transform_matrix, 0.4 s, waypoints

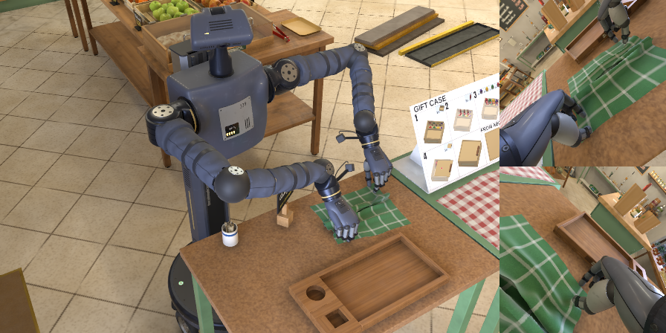R 534 86 16, 0 0 -100, 100 -2 0, 11, tips 15 26 125, 15 61 125, 6 44 74, -10 41 66, -21 39 60. L 430 322 16, 1 -1 -100, -97 26 -1, 8, tips 15 -32 124, 15 -66 126, 7 -44 75, -10 -40 66, -21 -39 60. Base. Camera 1248 -794 1169, -63 47 -62, 61 79 -3
right matrix: 0.019 1.000 -0.001 0.534 1.000 -0.019 0.000 0.086 0.000 -0.001 -1.000 0.016; gripper: 0.011; thumb: 0.015 0.026 0.125; index: 0.015 0.061 0.125; middle: 0.006 0.044 0.074; ring: -0.010 0.041 0.066; little: -0.021 0.039 0.060
left matrix: -0.261 -0.965 0.009 0.430 -0.965 0.261 -0.005 0.322 0.003 -0.010 -1.000 0.016; gripper: 0.008; thumb: 0.015 -0.032 0.124; index: 0.015 -0.066 0.126; middle: 0.007 -0.044 0.075; ring: -0.010 -0.040 0.066; little: -0.021 -0.039 0.060
base: 0.000 0.000 0.000

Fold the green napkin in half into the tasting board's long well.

right matrix: 0.021 1.000 0.005 0.558 1.000 -0.021 -0.002 0.085 -0.002 0.005 -1.000 0.012; gripper: 0.000; thumb: 0.016 0.038 0.123; index: 0.015 0.061 0.126; middle: 0.006 0.044 0.075; little: -0.020 0.039 0.060
left matrix: -0.261 -0.965 -0.001 0.412 -0.965 0.261 -0.005 0.323 0.005 0.000 -1.000 0.012; gripper: 0.002; thumb: 0.015 -0.035 0.123; index: 0.016 -0.058 0.124; middle: 0.007 -0.044 0.074; little: -0.020 -0.039 0.060
